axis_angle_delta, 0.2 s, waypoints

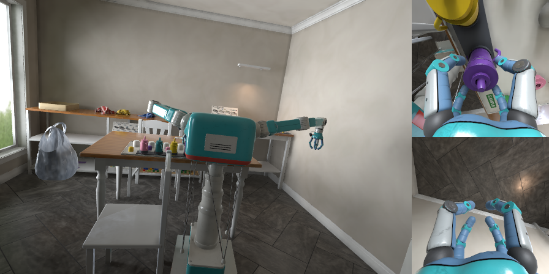R 306 -802 193, -1 1 -100, 95 -32 -1, 31, tips 0 -22 123, 22 0 123, 0 22 123, -22 0 123. L 311 212 116, 0 0 -100, 81 59 0, 70, tips 0 42 123, 42 0 123, 0 -42 123, -42 0 123. Base. Camera -1401 133 509, 98 -3 -19, -1 -99 12

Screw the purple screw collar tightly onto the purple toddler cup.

right position: 0.0 0.0 0.0; middle: 0.0 -0.1 0.0; ring: 0.1 0.0 0.0
left position: 0.1 0.0 0.0; rotation: 0.00 0.01 1.00 10.9; gripper: 7.1; thumb: 0.0 0.0 0.0; index: 0.0 0.0 0.0; middle: 0.0 -0.1 0.0; ring: -0.1 0.0 0.0
base: 0.0 0.0 0.0
